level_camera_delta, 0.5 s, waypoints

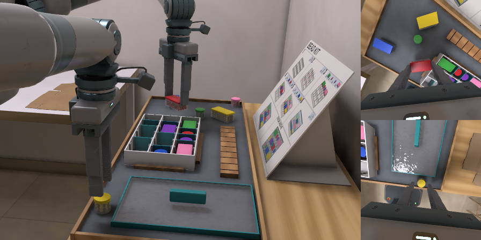R -134 370 646, 0 100 0, -10 0 -99, 45. L 1 349 1118, 0 100 0, 58 0 -81, 69. Camera 1228, 1 35 94, 100 -4 0

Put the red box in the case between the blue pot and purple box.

R501501499500500500500 L480489330500569500490
